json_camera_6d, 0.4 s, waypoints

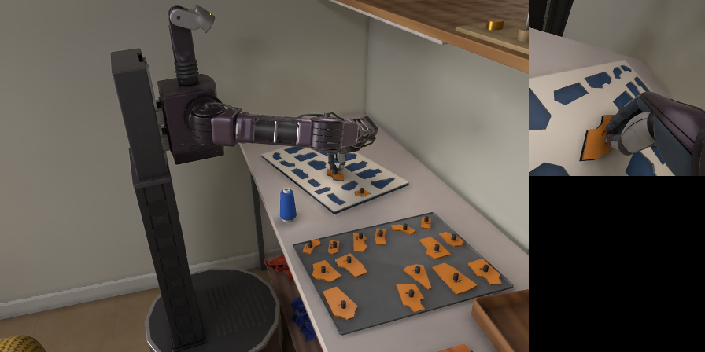R 243 -20 1528, 5 87 50, -66 -35 67, 3, tips 13 29 104, 20 44 105, 5 46 105, -9 35 47, -18 35 43. Base. Camera 782, -8 -87 -49
{"arm": {"position": [0.243, -0.020, 1.528], "rotation": [-0.754, 0.358, -0.551, -0.656, -0.347, 0.670], "gripper": 0.003, "thumb": [0.013, 0.029, 0.104], "index": [0.020, 0.044, 0.105], "middle": [0.005, 0.046, 0.105], "ring": [-0.009, 0.035, 0.047], "little": [-0.018, 0.035, 0.043]}, "base": [0.000, 0.000, 0.000]}

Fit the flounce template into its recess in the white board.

{"arm": {"position": [0.244, -0.016, 1.530], "rotation": [-0.754, 0.359, -0.550, -0.655, -0.347, 0.671], "gripper": 0.000, "thumb": [0.013, 0.037, 0.102], "index": [0.019, 0.039, 0.104], "middle": [0.005, 0.042, 0.103], "ring": [-0.009, 0.035, 0.047], "little": [-0.018, 0.035, 0.043]}, "base": [0.000, 0.000, 0.000]}
